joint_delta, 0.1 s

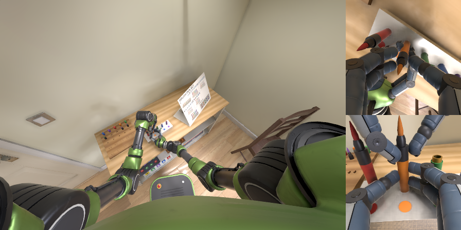R joints -28 2 53 120 -48 -40, 521 89 66, 88 46 -11, 46 -89 0, 8, tips 0 -12 145, 12 13 146, -12 12 146. L joints -15 8 92 11 -70 158, 529 88 109, -11 10 -99, 80 -58 -15, 16, tips 0 16 145, 12 -16 146, -12 -17 146. Torso joints 747. Base. Camera 102 -10 939, 54 -8 -84, -15 -99 0

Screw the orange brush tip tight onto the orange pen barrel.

R500500500500500500492t500523488i500481491m500481492 L489499501443520599494t500496500i500503500m500504500 B500500500
